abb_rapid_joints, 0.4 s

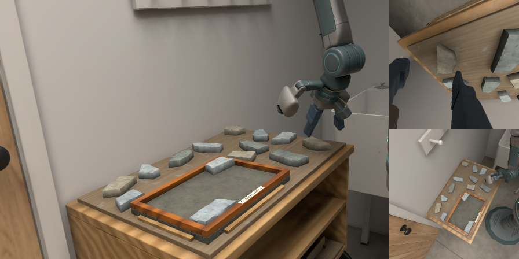R joints 19 56 140 7 -48 12, 420 -157 72, 46 -25 -85, 58 81 8, 84. Torso joints 377. Base. Camera 2 836 397, 63 -72 -27, -77 -64 -9
MoveAbsJ [18.9,56.4,140.4,6.8,-48.5,12.1], vmax, fine, tool0;
g_MoveTo 84.1;
Set_torso [377.2];
Set_base [0.0,0.0,0.0];

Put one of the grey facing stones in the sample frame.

MoveAbsJ [19.1,59.6,136.6,6.6,-47.8,12.7], vmax, fine, tool0;
g_MoveTo 59.0;
Set_base [0.0,0.1,0.0];
